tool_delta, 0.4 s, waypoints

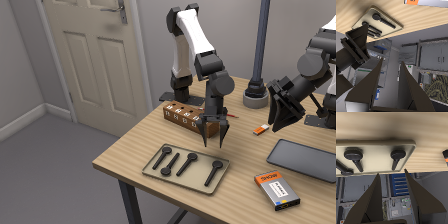R 69 708 881, -16 78 -61, 97 1 -23, 44. L 232 588 791, -77 64 -6, 9 0 -100, 32. Camera 779, -6 54 84, 99 11 0

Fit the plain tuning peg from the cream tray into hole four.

R510516550498497500500 L500500500500500500499
